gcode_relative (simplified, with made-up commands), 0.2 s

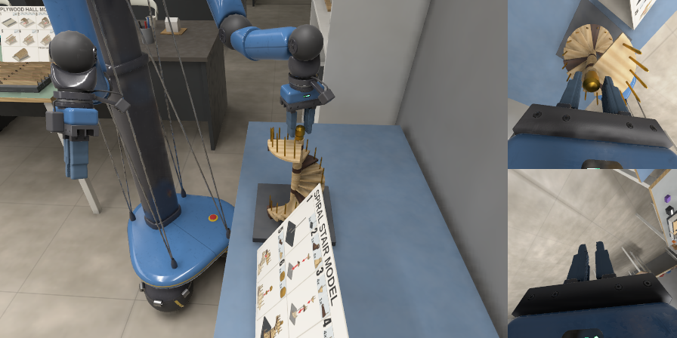R 395 -441 1119, 25 -43 -87, 96 -1 28, 16. L 600 39 1053, 1 0 -100, -52 -86 0, 36. Base. Camera 994 -616 1544, -50 59 -64, 77 63 -2

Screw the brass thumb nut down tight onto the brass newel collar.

T2 G91 G1 X0.2 Y0.0 Z-0.3 A0.0 B0.0 C0.0 S0.0
